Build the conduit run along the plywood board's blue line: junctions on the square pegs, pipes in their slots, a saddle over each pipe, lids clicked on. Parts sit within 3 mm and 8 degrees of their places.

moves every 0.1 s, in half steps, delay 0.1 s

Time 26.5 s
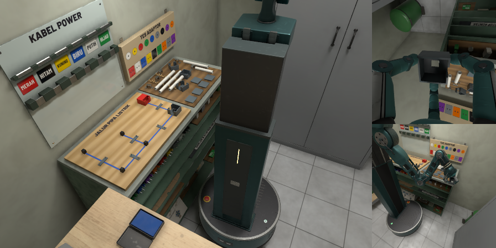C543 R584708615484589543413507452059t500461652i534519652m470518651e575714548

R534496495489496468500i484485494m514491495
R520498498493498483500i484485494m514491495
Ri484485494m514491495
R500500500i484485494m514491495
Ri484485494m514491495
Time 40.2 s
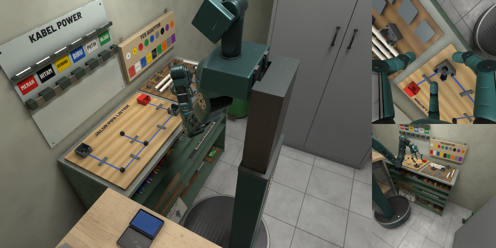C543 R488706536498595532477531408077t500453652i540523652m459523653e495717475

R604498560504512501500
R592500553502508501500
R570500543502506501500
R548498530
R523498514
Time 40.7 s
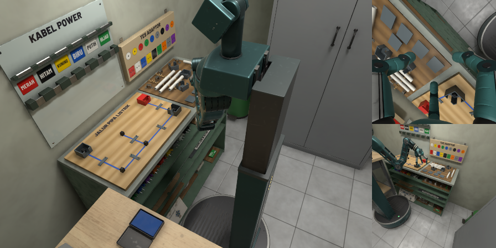C543 R511706550499594534468532411077t500453652i540523652m459523653e510715482

hold
R499500498
hold
hold
hold
B500500502
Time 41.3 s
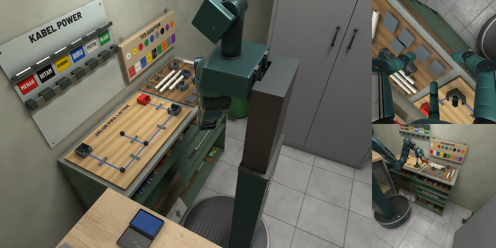C543 R513706551499594534468532411077t500453652i540523652m459523653e511715483

B500500507
B500500514
B500500522
B500500529
R498500501 B500500535
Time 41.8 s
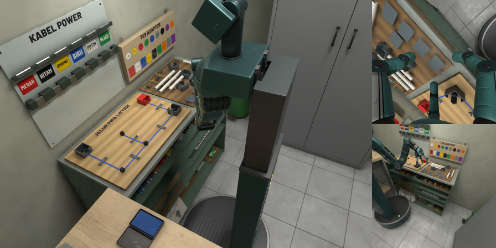C543 R507706550498594534472532409077t500453652i540523652m459523653e509715482

B500500541
B500500547
R499498498 B500500553
B500500559
R498500499500498500500 B500500564
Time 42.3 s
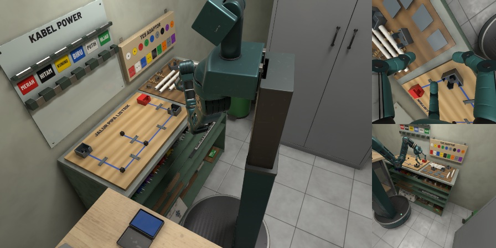C543 R487706544492594533488532406077t500453652i540523652m459523653e501715478

B500500568
B500500572
B500500577
B500500579
B500500582
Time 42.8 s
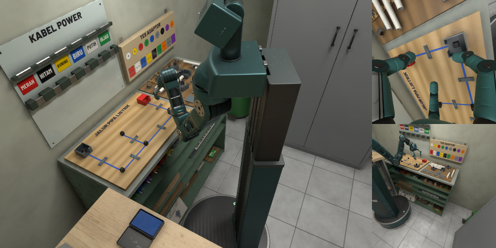C543 R460706529484594530511532406077t500453652i540523652m459523653e489715467

B500500584
B500500586
B500500586
B500500586
B500500586
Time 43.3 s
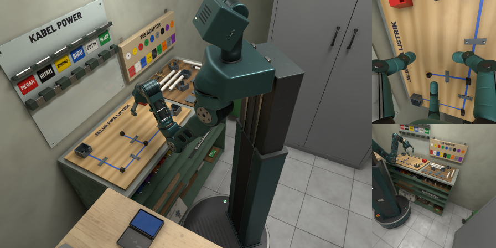C543 R430706499475594523542532415077t500453652i540523652m459523653e479715452

B500500585
B500500584
B500500582
B500500579
B500500576
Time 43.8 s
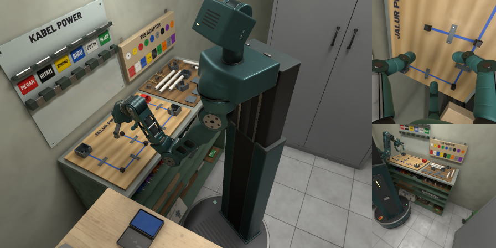C543 R413706463469594514566532432077t500453652i540523652m459523653e474715433

B500500571
B500500567
B500500563
B500500558
B500500552
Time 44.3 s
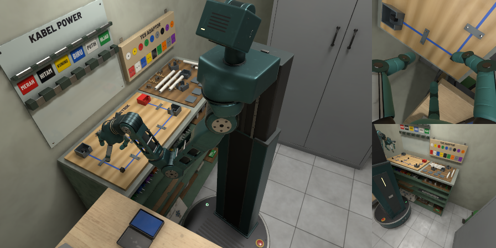C543 R408706432466594506581532451077t500453652i540523652m459523653e474715418

R501500502 B500500546
B500500540
B500500534
B500500527
B500500520
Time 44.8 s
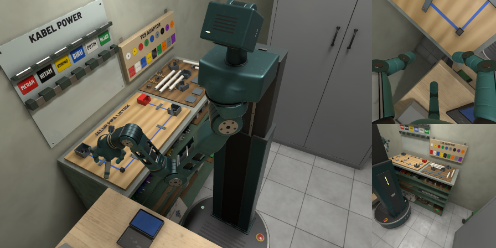C543 R409706412466594501588532464077t500453652i540523652m459523653e477715408

B500500513
R501500502500502500500
B495500501
B486500500
B474500500
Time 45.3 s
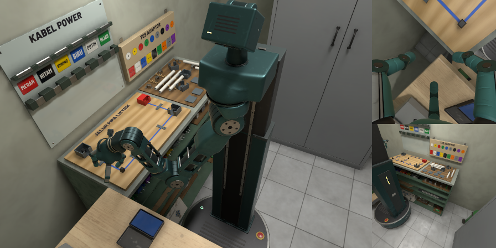C543 R410706409466594500589532467077t500453652i540523652m459523653e478715406

B462500500
R504496507 B452500500
B444500500
B438500500
B435500500
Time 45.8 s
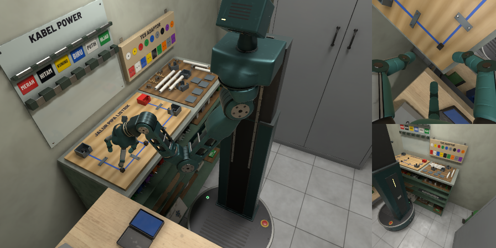C543 R422706430466594500589532467077t500453652i540523652m459523653e488715424

B433500500
B435500500
B438500501
B445500501
B452500500
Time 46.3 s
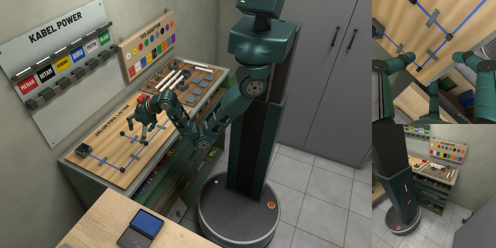C543 R439706461466594500589532467077t500453652i540523652m459523653e505715454

B462500500
B473500500
B485500500
B495500499
R496502495 B500500495
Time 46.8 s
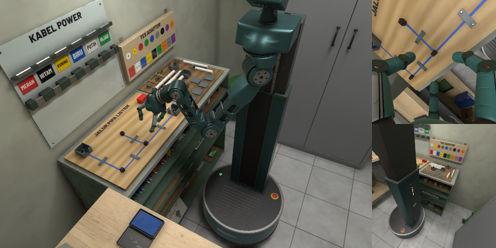C543 R446706474466594500589532467077t500453652i540523652m459523653e514715470

B501500488
B500500479
B500500472
B500500466
R501500502 B500500460
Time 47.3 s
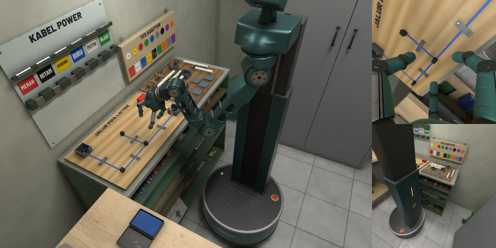C543 R445706482466594502586532461077t500453652i540523652m459523653e513715473

B500500453
B500500447
B500500442
R501500502 B500500437
B500500433
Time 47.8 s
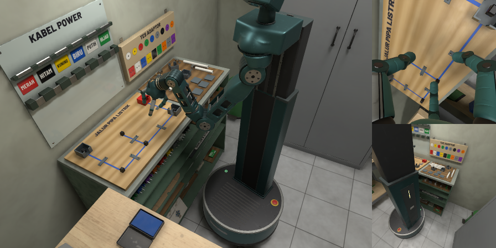C543 R445706503467594508579532447077t500453652i540523652m459523653e511715484

B500500429
B500500425
B500500421
B500500418
R501500502 B500500416
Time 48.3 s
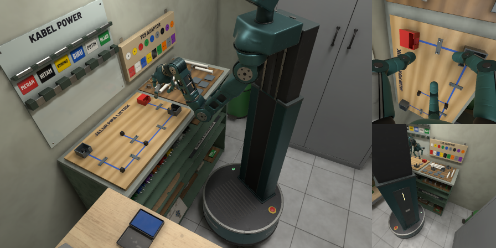C543 R454706540471594517559532426077t500453652i540523652m459523653e511715500

B500500415
B500500414
B500500414
B500500414
B500500415
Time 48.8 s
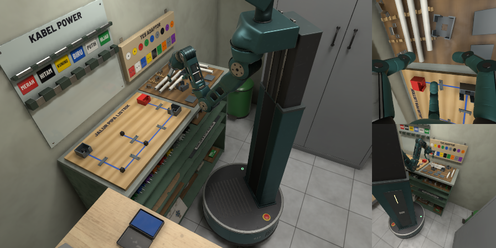C543 R475706574478594526533532411077t500453652i540523652m459523653e516715519

B500500415
B500500418
B500500421
B500500424
B500500427
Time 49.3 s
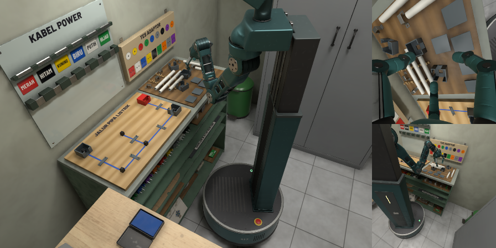C543 R504706599486594531505532405077t500453652i540523652m459523653e527715534

B500500432
B500500437
R498500499 B500500442
B500500447
B500500453
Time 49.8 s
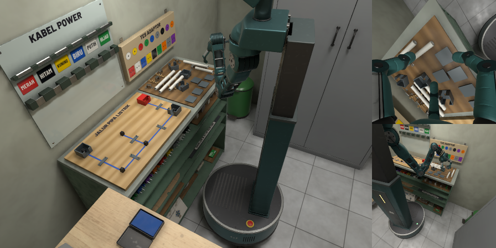C543 R531706612494594534483532407077t500453652i540523652m459523653e539715543

B500500459
B500500466
B500500473
B500500479
R498498499 B500500486
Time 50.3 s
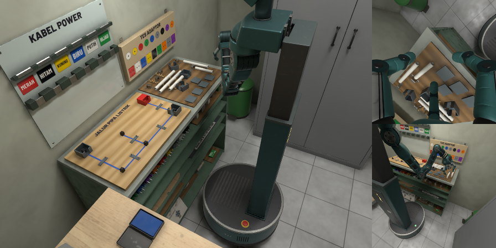C543 R547706616499594534470532410077t500453652i540523652m459523653e546715547

B500500493
hold
hold
R488486503
R474474509
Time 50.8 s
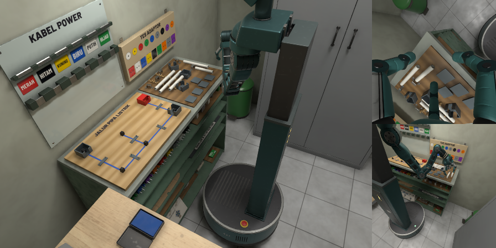C543 R549706616499594534469532411077t500453652i540523652m459523653e548715548

R447472519498498501500
R423480528495494504500
R405486533493492504500
R398492535493492504500
R394496538495490505500
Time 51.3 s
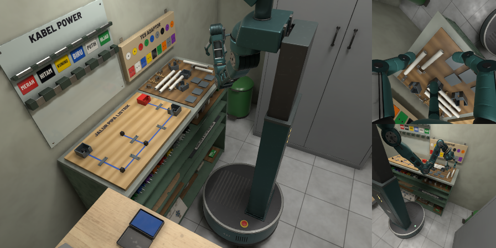C543 R531700622496595530472528408077t500453652i540523652m459523653e539708556

R396500537495490505500
R396500537494490508500
R396500537494490508500
R396502537495490505500
R396506537495490505500
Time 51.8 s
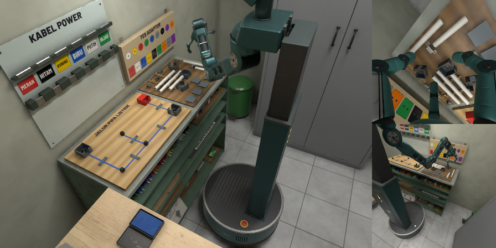C543 R502700632489597524479521405077t500453652i540523652m459523653e525698561

R396512537496492507500
R398518537496492507500
R402530536496490507500
R408542534496490507500
R423560528498492507500
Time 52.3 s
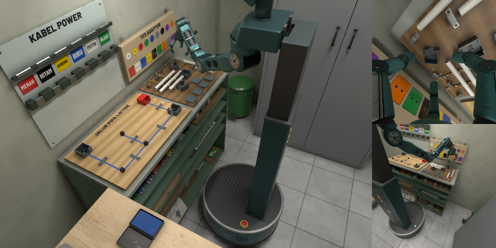C543 R475706641483597517486515402077t500453652i540523652m459523653e514686565

R442570522500496506500
R466564514499498504500
R487548506
R499526502
hold
